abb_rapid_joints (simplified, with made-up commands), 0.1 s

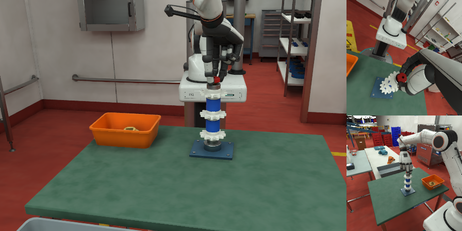R joints -1 32 73 -40 141 150, 559 43 258, 0 -1 -100, -92 39 0, 32, tips 20 39 177, 34 92 178, 9 91 178, -14 61 80, -31 59 72. Torso joints 577. Base. Camera 1602 39 517, -93 -11 -35, -11 99 -2
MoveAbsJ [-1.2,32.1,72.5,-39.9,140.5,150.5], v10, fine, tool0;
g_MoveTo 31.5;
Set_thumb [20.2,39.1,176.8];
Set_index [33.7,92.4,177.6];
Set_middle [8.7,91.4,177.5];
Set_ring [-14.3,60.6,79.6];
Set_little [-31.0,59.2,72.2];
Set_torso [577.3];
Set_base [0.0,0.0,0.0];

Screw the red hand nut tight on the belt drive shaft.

MoveAbsJ [2.0,29.9,76.0,-27.6,132.2,166.8], v500, fine, tool0;
g_MoveTo 32.7;
Set_thumb [20.9,38.5,176.6];
Set_index [33.8,94.5,177.6];
Set_middle [8.7,92.2,177.2];
Set_ring [-14.8,60.5,79.1];
Set_little [-30.1,58.8,72.9];
Set_base [-0.3,0.0,0.0];
